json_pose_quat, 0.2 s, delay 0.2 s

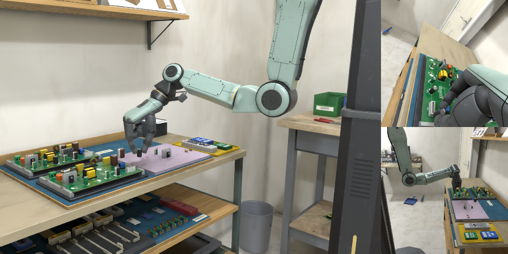R 530 114 105, 2 4 -100, 61 79 4, 3, tips 19 40 148, 21 70 150, 8 54 77, -13 50 68. Base. Camera -158 1022 418, 47 -86 -21, -87 -49 1
{"arm": {"position": [0.530, 0.114, 0.105], "rotation": [0.005, 0.320, 0.947, 0.021], "gripper": 0.003, "thumb": [0.019, 0.040, 0.148], "index": [0.021, 0.070, 0.150], "middle": [0.008, 0.054, 0.077], "ring": [-0.013, 0.050, 0.068]}, "base": [0.000, 0.000, 0.000]}

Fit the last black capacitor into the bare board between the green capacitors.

{"arm": {"position": [0.538, 0.144, 0.105], "rotation": [0.015, 0.519, 0.854, 0.023], "gripper": 0.000, "thumb": [0.021, 0.049, 0.146], "index": [0.023, 0.060, 0.147], "middle": [0.008, 0.054, 0.076]}}
